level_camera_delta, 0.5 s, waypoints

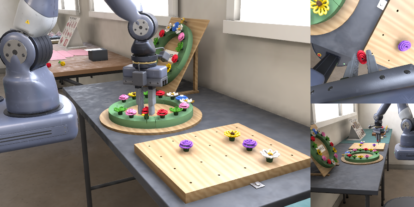R -31 286 894, 0 100 -1, 92 -1 -39, 21. Base. Camera 396, -1 29 96, 100 2 0

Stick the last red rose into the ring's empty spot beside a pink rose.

R429501682501500500498 B500500500
